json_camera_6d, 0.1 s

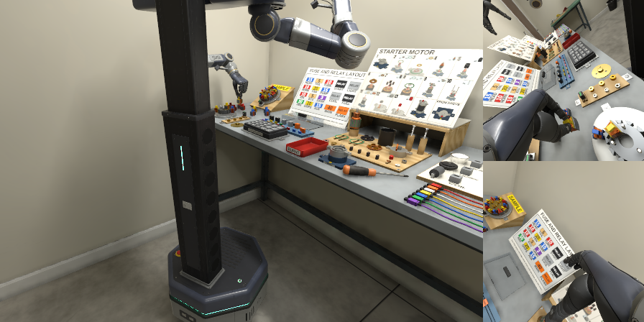R 415 -497 1190, 1 92 40, 50 -35 79, 96, tips 15 -12 123, 21 106 124, 4 106 125, -13 107 122, -28 104 102. L -11 -385 1606, 5 93 37, -69 -23 68, 0, tips 15 -37 125, 16 -55 126, 7 -44 66, -9 -40 59, -21 -40 54. Base. Camera 1267, -1 -91 -40
{"right": {"position": [0.415, -0.497, 1.190], "rotation": [-0.867, -0.196, 0.458, 0.498, -0.352, 0.793], "gripper": 0.096, "thumb": [0.015, -0.012, 0.123], "index": [0.021, 0.106, 0.124], "middle": [0.004, 0.106, 0.125], "ring": [-0.013, 0.107, 0.122], "little": [-0.028, 0.104, 0.102]}, "left": {"position": [-0.011, -0.385, 1.606], "rotation": [-0.720, 0.291, -0.630, -0.692, -0.231, 0.685], "gripper": 0.000, "thumb": [0.015, -0.037, 0.125], "index": [0.016, -0.055, 0.126], "middle": [0.007, -0.044, 0.066], "ring": [-0.009, -0.040, 0.059], "little": [-0.021, -0.040, 0.054]}, "base": [0.000, 0.000, 0.000]}

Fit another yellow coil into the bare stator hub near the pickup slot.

{"right": {"position": [0.414, -0.497, 1.189], "rotation": [-0.867, -0.195, 0.458, 0.498, -0.353, 0.792], "gripper": 0.096, "thumb": [0.015, -0.012, 0.123], "index": [0.021, 0.106, 0.124], "middle": [0.004, 0.106, 0.125], "ring": [-0.013, 0.107, 0.122], "little": [-0.028, 0.104, 0.102]}, "left": {"position": [-0.054, -0.383, 1.584], "rotation": [-0.609, 0.325, -0.724, -0.791, -0.175, 0.587], "gripper": 0.000, "thumb": [0.017, -0.047, 0.122], "index": [0.018, -0.045, 0.123], "middle": [0.007, -0.044, 0.065], "ring": [-0.009, -0.041, 0.057], "little": [-0.021, -0.041, 0.053]}, "base": [0.000, 0.000, 0.000]}
